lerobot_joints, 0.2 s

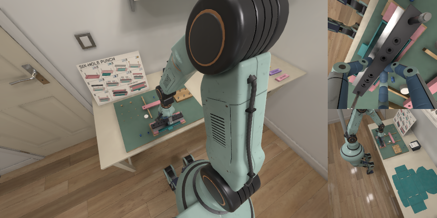R joints -3 17 128 -3 28 4, 341 12 849, -4 -2 -100, 100 2 -4, 19, tips 0 -31 147, 7 8 144, -8 8 143. Torso joints 233. Base. Head -26 56. Camera 39 179 1469, 50 -25 -83, -44 -90 0
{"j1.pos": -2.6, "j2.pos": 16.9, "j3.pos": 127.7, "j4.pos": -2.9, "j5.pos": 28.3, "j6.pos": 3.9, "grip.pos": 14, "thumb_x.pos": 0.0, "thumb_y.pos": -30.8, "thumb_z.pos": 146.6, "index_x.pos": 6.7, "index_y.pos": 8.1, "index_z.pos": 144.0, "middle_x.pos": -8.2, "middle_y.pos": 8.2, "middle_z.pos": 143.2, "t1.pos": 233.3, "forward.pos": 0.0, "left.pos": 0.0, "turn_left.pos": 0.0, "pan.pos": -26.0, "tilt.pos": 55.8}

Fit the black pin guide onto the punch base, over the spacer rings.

{"j1.pos": -2.5, "j2.pos": 17.7, "j3.pos": 128.0, "j4.pos": -3.2, "j5.pos": 27.1, "j6.pos": 4.1, "grip.pos": 3, "thumb_x.pos": 0.0, "thumb_y.pos": -18.2, "thumb_z.pos": 142.2, "index_x.pos": 4.7, "index_y.pos": -3.8, "index_z.pos": 140.4, "middle_x.pos": -5.7, "middle_y.pos": 2.1, "middle_z.pos": 140.7, "t1.pos": 233.3, "forward.pos": -0.1, "left.pos": -0.2, "turn_left.pos": 0.0, "pan.pos": -26.0, "tilt.pos": 55.8}
